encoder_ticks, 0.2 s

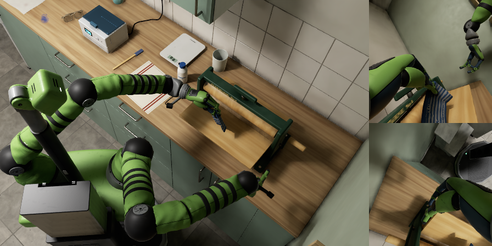R joints 13 -59 -66 121 130 -50 -23, -46 -731 1109, 63 -63 -46, -32 32 -89, 19, tips 16 17 147, 15 67 144, 6 34 83. L joints -70 69 -12 73 -68 -61 51, 221 -570 1165, -37 -69 -62, 29 55 -79, 0, tips 18 -30 147, 14 -47 144, 7 -37 67. Torso joints 542. Camera -551 -370 2412, 51 -4 -86, -7 -100 1
2197,1372,1302,3426,3522,1479,1787,19,16,17,147,15,67,144,6,34,83,1250,2836,1917,2882,1280,1350,2633,0,18,-30,147,14,-47,144,7,-37,67,542

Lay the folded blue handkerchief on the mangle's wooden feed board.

2198,1372,1303,3426,3523,1478,1786,18,15,15,146,15,67,144,6,34,82,1246,2947,1913,2668,1254,1399,2738,0,18,-45,146,17,-30,136,7,-36,67,541
